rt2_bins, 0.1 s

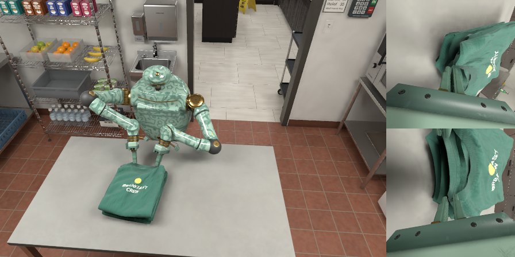R 484 -73 75, 60 15 -79, 76 19 62, 13. L 480 66 69, 57 -23 -79, 73 -30 62, 4. Base. Camera 1504 451 1297, -74 -12 -66, -16 99 0

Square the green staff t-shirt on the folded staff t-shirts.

0 129 128 129 129 128 128 189 129 128 129 128 128 128 189 128 128 128
